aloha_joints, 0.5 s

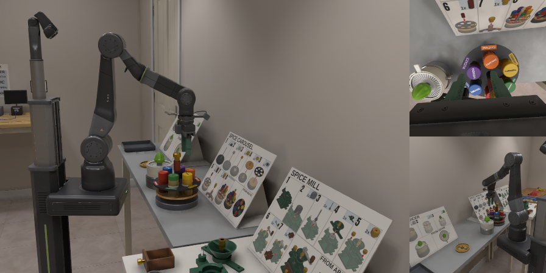R joints -1 17 98 0 64 -16, 446 -56 211, 0 0 -100, 30 -95 0, 49. Torso joints 491. Camera 474 -1651 641, 3 97 -22, 100 -3 2
[-0.023, 0.303, 1.719, 0.000, 1.114, -0.285, 0.45, 0.491]

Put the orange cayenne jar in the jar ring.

[-0.318, 0.096, 1.821, 0.002, 1.222, 0.011, 0.45, 0.491]
